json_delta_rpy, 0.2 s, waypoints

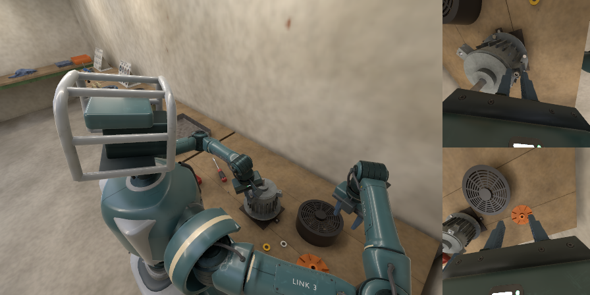R 476 -361 253, 0 1 -100, -16 -99 -1, 50. L 372 -39 174, 20 -1 -98, -87 47 -18, 20. Base. Camera -29 -423 869, 46 64 -61, 76 -64 -10

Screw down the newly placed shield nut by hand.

{"right": {"position": {"x": 0.0, "y": -0.1, "z": 0.0}}, "left": {"rotation": {"roll": 0.0, "pitch": 0.0, "yaw": -1.0}, "grip": 0.08}}
